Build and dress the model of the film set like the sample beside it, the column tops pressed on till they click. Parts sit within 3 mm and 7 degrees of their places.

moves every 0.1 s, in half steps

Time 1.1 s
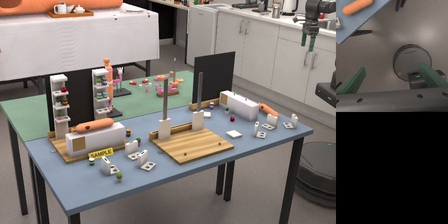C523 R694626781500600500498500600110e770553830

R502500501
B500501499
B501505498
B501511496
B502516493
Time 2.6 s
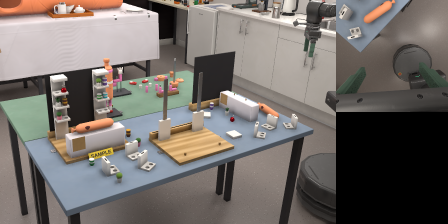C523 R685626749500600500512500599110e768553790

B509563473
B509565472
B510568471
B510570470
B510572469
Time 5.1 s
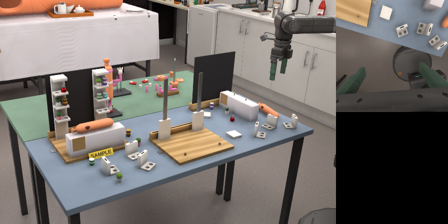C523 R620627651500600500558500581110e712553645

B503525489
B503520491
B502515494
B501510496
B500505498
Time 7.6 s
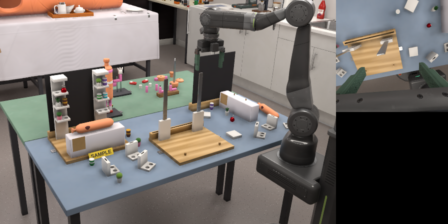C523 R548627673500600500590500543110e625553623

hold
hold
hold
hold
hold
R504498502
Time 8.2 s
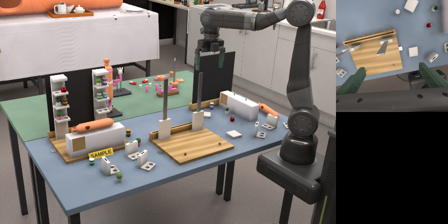C523 R548627673500600500590500543110e625553623

R505498516500508500500
R509500534500516500500
R513500559500526500500
R517498582500536500460
R521500596500542500460
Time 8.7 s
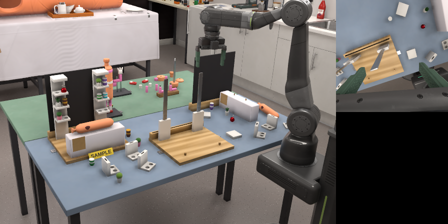C523 R551626685500600500597500525110e621554627

R523502601500544500460
R523502601502544501500
R521500600502544501460
R521500600500544500460
R523502601501546498471
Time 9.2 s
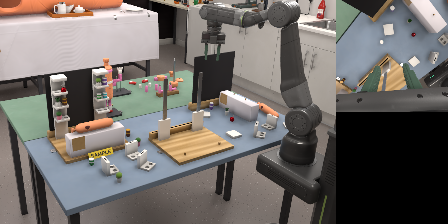C523 R556627712500600499599500484035e614559641

R523504601503546499500
R521502600502544501500
R521502600502544501500
R523506601500544500500
R524506599500544500500
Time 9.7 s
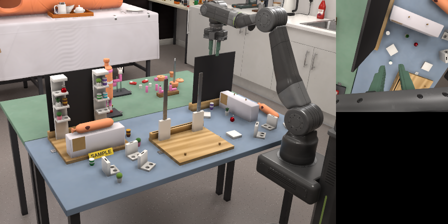C523 R561628740500600499583500445026e607568659

R522508598502544501500
R520510593503542499500
R520512586501540498500
R514512567500530500500
R510510544502520501500
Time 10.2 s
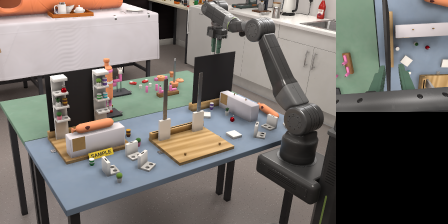C523 R566631764500600499558499419026e602583679

R506504519
hold
R501498498500500500500
hold
hold
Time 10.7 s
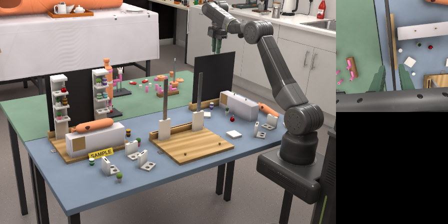C523 R567632767500600500554500416026e601585681

hold
hold
R500498496
hold
R502496496
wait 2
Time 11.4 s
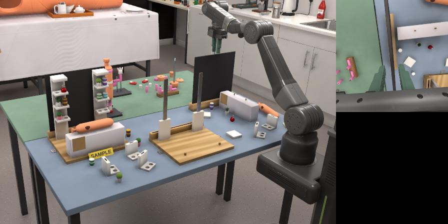C523 R567632766500600500554500416026e601585681

hold
R501512498
R502528496
R502542496
R502548496
R501548498
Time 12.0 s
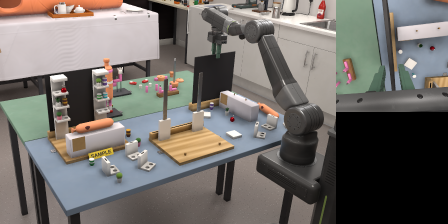C523 R567640766500600500555500416026e602584680

R501546498
R501538498
R501530498
R501516498
hold
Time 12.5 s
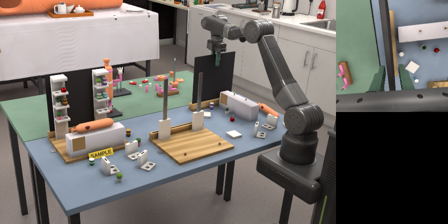C523 R567650766500600500555500416026e602584681

hold
R501496498500500500474
R501498498
hold
hold
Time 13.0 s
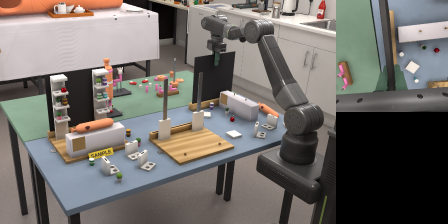C523 R567650766500600500555500416006e602584681

hold
hold
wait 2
R501480498
R501460498
R502440496
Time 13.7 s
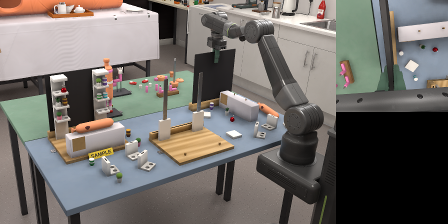C523 R567644766500600500554500416006e602584680

R499434493502500501500
R491450479505496503500
R480472462508492507500
R464488435509488512500
R453494415511486513500
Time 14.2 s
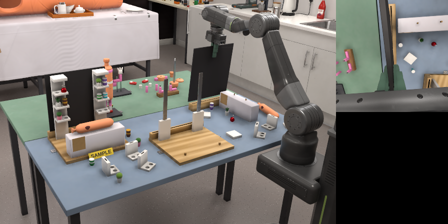C523 R561636756493600506560509420006e604576671

R448496404511486513500
R447498401509490512500
R448496402506498510500
R448496402501504507500
R449496400498512504500
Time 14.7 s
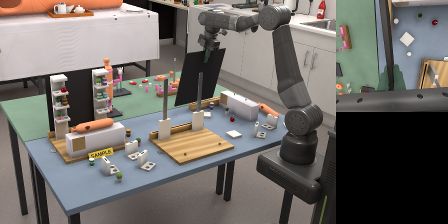C523 R547636730485598511561519423006e609563650

R450498398496520500500
R450496398491522495500
R451496401489522494500
R451496401489516494500
R450494398490510493500
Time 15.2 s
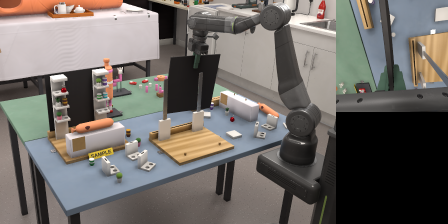C523 R533635703491599506547509412006e606561639

R449492400492502493500
R448492402494498494500
R450492403494494494500
R452494404495490493500
R458496418497488494500
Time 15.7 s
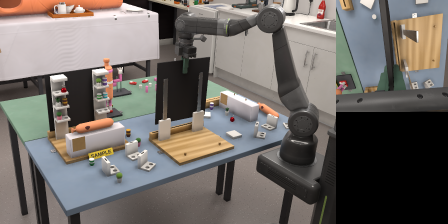C523 R519634677499600501551502414006e600561631

R468500437497490496500
R483510464498494499500
R495520484
R500516496
hold
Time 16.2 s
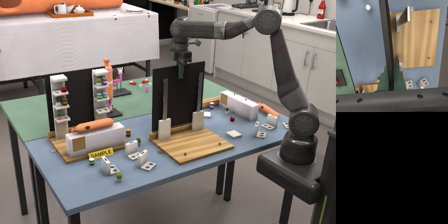C523 R515638670500600500554500416006e597563629

R503498499
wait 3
R504496500
R505496503
hold
R504498500
hold
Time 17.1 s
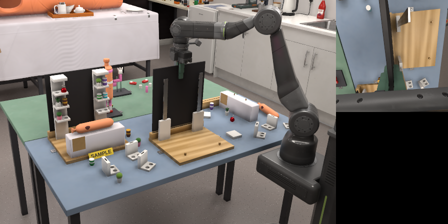C523 R516638670500600500554500416006e597563629

hold
R503498499
R503502499
R504504497
R505504498
R504504500
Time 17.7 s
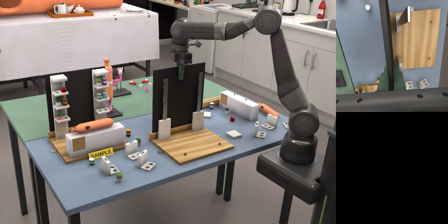C523 R516639670500600500554500416006e597563629

R502504501
R503504499
R503504499
R503502499
R503500499
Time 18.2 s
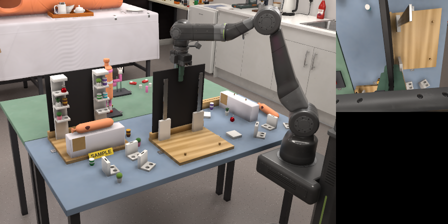C523 R516641670500600500554500416006e597563629

hold
hold
R504510500
R504524500
R503528499
R503520499
